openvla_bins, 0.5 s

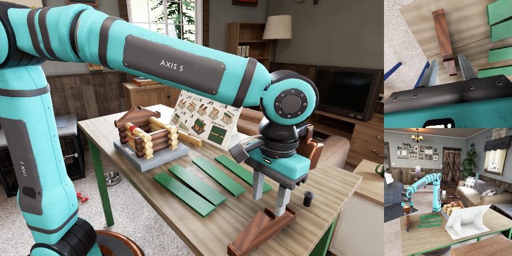R 161 155 437, 1 93 37, -55 -31 78, 46. Camera 405, -2 -93 -37

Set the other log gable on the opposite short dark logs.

128 130 129 129 130 127 106
